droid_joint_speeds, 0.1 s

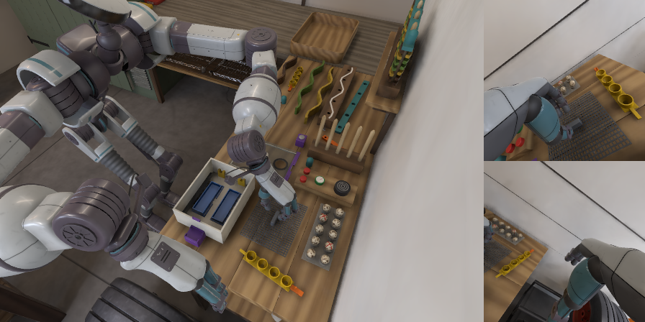R joints 134 74 -82 100 -100 75 -154, 750 -484 284, -1 0 -100, 100 0 -1, 119, tips 21 -14 152, 30 130 154, 6 130 155. L joints 124 15 -96 91 54 -76 80, 816 -144 76, 0 0 -100, -100 4 0, 30, tips 21 -33 153, 34 -83 154, 9 -83 154. Torso joints 352. Base. Camera 930 -586 880, -29 56 -78, 90 44 -2

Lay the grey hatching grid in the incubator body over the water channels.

[0.00, -0.01, 0.00, -0.01, 0.00, 0.00, 0.00, 0.00, 0.000, 0.000, 0.000, 0.000, 0.000, 0.000, 0.000, 0.000, 0.000, -0.10, -0.01, -0.04, -0.02, -0.11, 0.06, 0.03, 0.75, 0.000, 0.000, 0.000, 0.000, 0.000, 0.000, 0.000, 0.000, 0.000, 0.000, 0.000, 0.000, 0.00]
